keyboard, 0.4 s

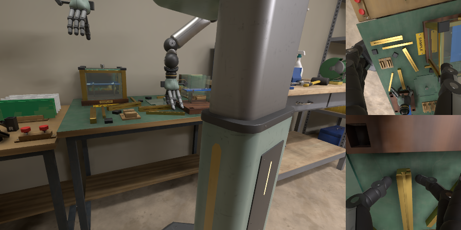R -5 223 929, 1 100 -1, 40 -1 -92, 40, tips 0 -29 145, 23 99 132, 0 28 147, -23 95 135. L -405 -111 837, -4 100 -1, -14 1 99, 126, tips 0 76 145, 23 -74 147, 0 -74 147, -23 -74 147. Base. Camera 1027, 1 29 96, 100 -3 0

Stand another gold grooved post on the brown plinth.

R> f1 x8 thumb 0 4 0 middle 0 -5 0 ring 0 3 -2
